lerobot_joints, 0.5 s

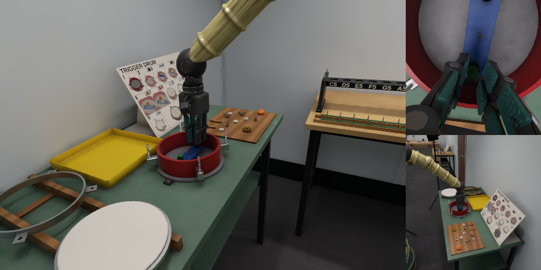R joints 135 -2 6 88 -4 -47 -72, 840 -148 62, 1 0 -100, 99 -17 1, 22. Torso joints 527. Base. Camera 490 482 417, 41 -80 -44, -90 -43 -6
{"j1.pos": 135.3, "j2.pos": -1.8, "j3.pos": 6.1, "j4.pos": 87.7, "j5.pos": -3.8, "j6.pos": -47.2, "j7.pos": -72.0, "grip.pos": 20, "t1.pos": 527.2, "forward.pos": 0.0, "left.pos": 0.0, "turn_left.pos": 0.0}

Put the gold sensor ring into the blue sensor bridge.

{"j1.pos": 141.6, "j2.pos": 2.9, "j3.pos": 4.1, "j4.pos": 92.4, "j5.pos": -6.0, "j6.pos": -49.1, "j7.pos": -74.8, "grip.pos": 38, "t1.pos": 527.2, "forward.pos": 0.0, "left.pos": 0.0, "turn_left.pos": 0.0}
